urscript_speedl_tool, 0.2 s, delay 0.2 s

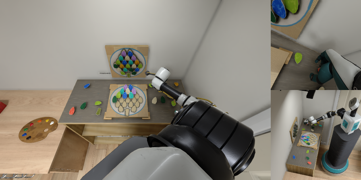R 193 666 581, 5 100 -5, 29 3 96, 26, tips 15 19 124, 15 75 125, 7 44 74, -10 40 66, -21 39 60. Base. Head -40 52. Camera 746, 0 79 61, 100 0 0

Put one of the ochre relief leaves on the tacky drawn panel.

speedl(in_tool([-0.121, 0.159, -0.006, -0.05, 0.31, 1.13]), a=5)
rq_move(186)
set_thumb([0.000, 0.000, 0.000])
set_index([0.000, 0.000, 0.000])
set_middle([0.000, 0.000, 0.000])
set_ring([0.000, 0.000, 0.000])
set_little([0.000, 0.000, 0.000])
set_base([0.000, 0.000, 0.00])
set_head([0.00, 0.00])
